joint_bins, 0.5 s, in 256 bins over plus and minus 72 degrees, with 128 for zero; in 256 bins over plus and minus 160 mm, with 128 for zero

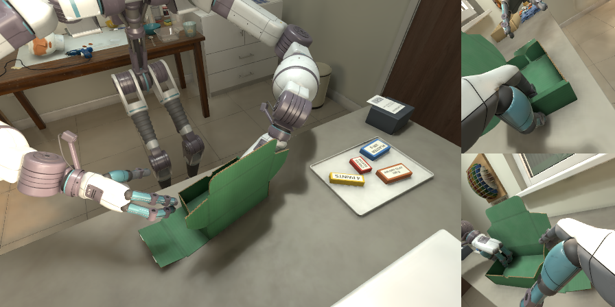R joints 61 75 -59 112 122 -17 10, 640 -239 914, -4 83 -55, 100 7 3, 119, tips 22 -13 152, 30 130 153, 6 130 154. L joints 81 36 -67 92 85 -61 -40, 709 33 808, 0 0 -100, -10 100 0, 4, tips 22 -43 152, 31 -66 154, 6 -67 154. Torso joints 455. Base. Camera 1101 -300 1420, -61 39 -69, 58 82 -5

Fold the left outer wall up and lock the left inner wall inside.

147 127 106 135 91 135 180 203 128 142 129 128 116 129 128 119 128 128 128 128 128 128 128 128 0 128 128 128 128 128 128 128 128 128 128 128 128 128
